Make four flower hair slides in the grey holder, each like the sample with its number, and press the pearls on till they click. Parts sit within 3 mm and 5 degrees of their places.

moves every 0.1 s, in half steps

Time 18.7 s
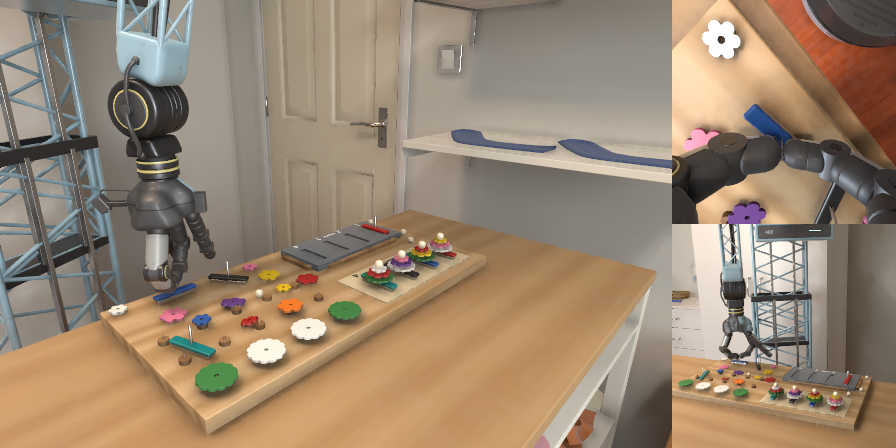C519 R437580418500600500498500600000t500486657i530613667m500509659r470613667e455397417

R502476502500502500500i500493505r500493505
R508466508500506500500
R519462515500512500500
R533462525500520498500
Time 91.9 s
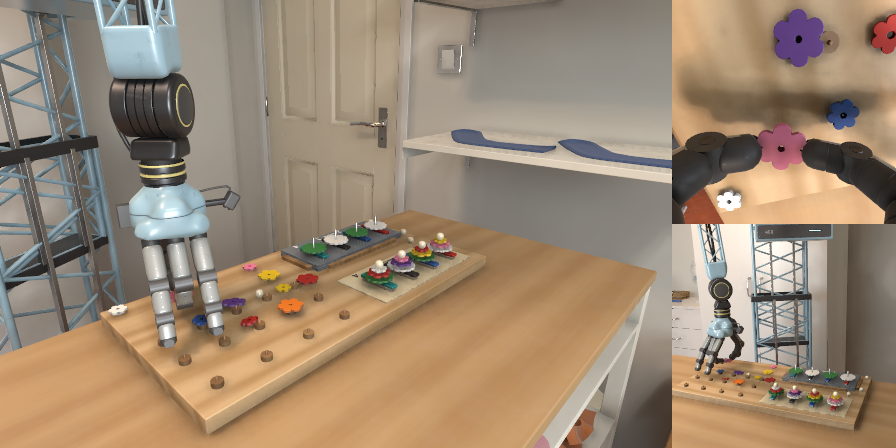C519 R445578404500600501545501411028t500472658i530606670m500523660r470606670e436394399

R542464546500488500500i500494503r500493504
R552466554500486500500
R560470562500482500500
R565472569500480500500i500497501m500496498r500498501
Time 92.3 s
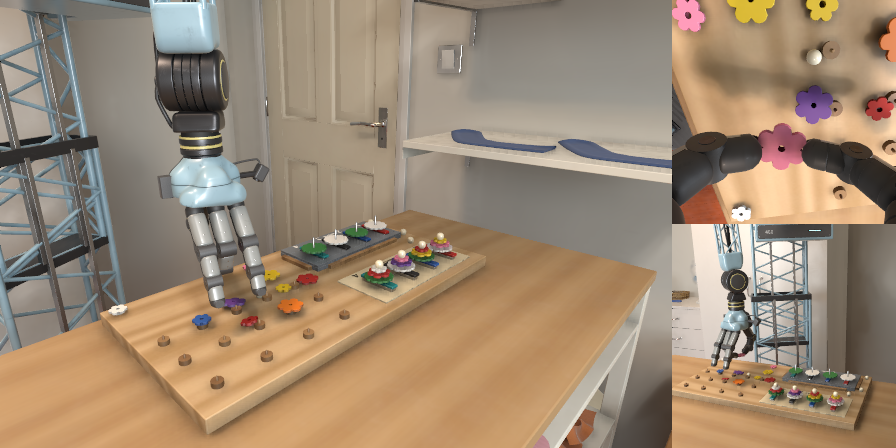C519 R457571416501600501555500417028t500472658i530601673m500523660r470601673e447387411

R567476571500480500500
R569478571500480500500
R569482573500478500500
R569484573500478500500
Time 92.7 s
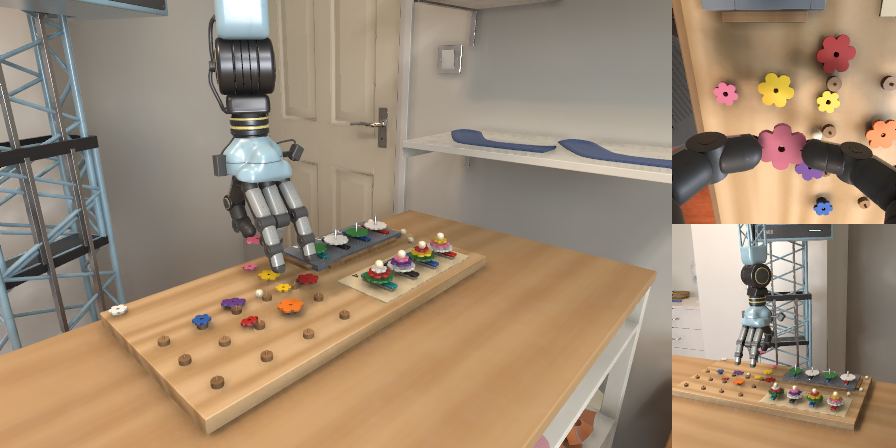C519 R472566432501600501568500427028t500472658i530599674m500523659r470600674e460382431

R569486573500480500500
R569490573500480500500
R569492575500478500500
R571492575500478500500
